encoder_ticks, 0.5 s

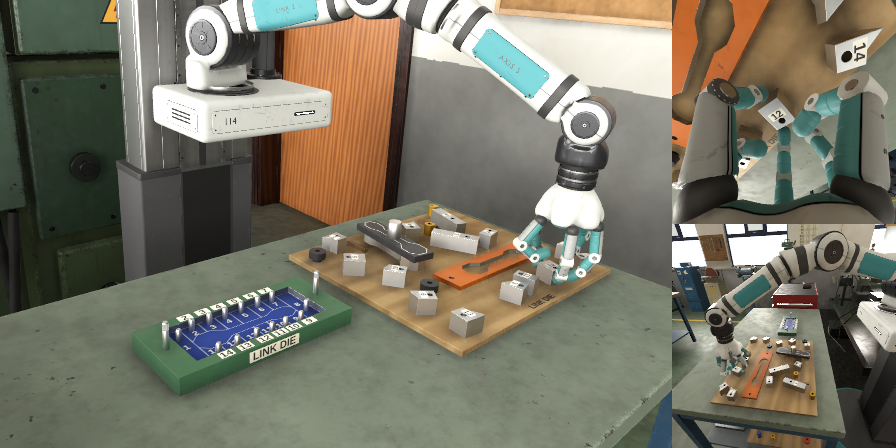R joints -18 66 55 0 60 35, 734 223 36, 0 0 -100, 96 -29 0, 40, tips 0 -43 147, 26 -8 108, 12 16 146, -12 16 147, -25 -9 108. Torso joints 742. Base. Camera 1150 -684 457, -68 64 -36, 67 74 6
1840,2795,2668,2049,2728,2445,40,0,-43,147,26,-8,108,12,16,146,-12,16,147,-25,-9,108,742,0,0,2048

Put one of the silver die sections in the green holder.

1841,2795,2667,2049,2728,2444,26,0,-37,147,26,-8,109,7,10,146,-7,10,147,-25,-9,108,742,0,0,2048
